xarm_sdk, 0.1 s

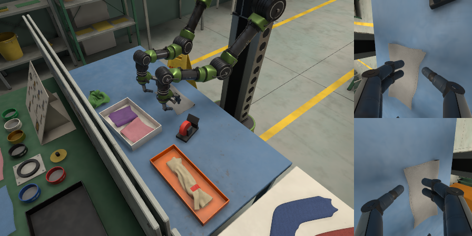R 606 -107 68, -50 3 -87, -86 4 50, 36, tips 0 -27 145, 12 26 147, -12 26 147. L 604 100 68, -51 -3 -86, 86 4 -51, 36, tips 0 27 145, 12 -26 146, -12 -26 146. Base. Camera 1140 888 944, -40 -57 -72, -80 60 -3
right.set_servo_cartesian([606.4, -107.0, 68.2, 150.0, 0.1, -93.0])
right.set_gripper_position(244)
right.move_thumb(0.0, -27.5, 145.5)
right.move_index(11.5, 26.1, 146.6)
right.move_middle(-11.5, 25.7, 146.5)
left.set_servo_cartesian([603.7, 99.7, 67.9, -149.5, 0.2, 93.0])
left.set_gripper_position(242)
left.move_thumb(0.0, 26.9, 145.4)
left.move_index(11.5, -26.1, 146.3)
left.move_middle(-11.5, -26.1, 146.4)
base.move(0.0, 0.0, 0.0)

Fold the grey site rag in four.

right.set_servo_cartesian([605.6, -106.8, 69.8, 150.2, 0.2, -93.0])
right.set_gripper_position(246)
right.move_thumb(0.0, -27.5, 145.4)
right.move_index(11.5, 26.2, 146.6)
right.move_middle(-11.5, 26.4, 146.5)
left.set_servo_cartesian([603.6, 99.2, 68.4, -149.7, 0.1, 93.3])
left.set_gripper_position(241)
left.move_thumb(0.0, 26.8, 145.3)
left.move_index(11.5, -26.2, 146.3)
left.move_middle(-11.5, -26.2, 146.3)
base.move(0.1, 0.0, 0.0)
